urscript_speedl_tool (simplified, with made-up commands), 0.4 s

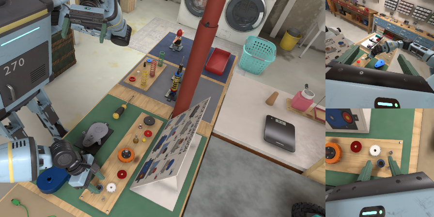R -108 832 373, 52 85 -6, -12 0 -99, 46. L -204 403 686, 3 29 -96, -100 0 -3, 110. Base. Camera 884, 12 71 69, 99 -16 0

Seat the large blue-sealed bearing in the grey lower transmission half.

right: speedl(in_tool([-0.030, -0.004, 0.047, 0.01, -0.02, 0.00]), a=5)
right: rq_move(221)
left: speedl(in_tool([0.000, 0.000, 0.000, 0.00, 0.00, 0.00]), a=5)
left: rq_move(0)
set_base([0.000, 0.000, 0.000])
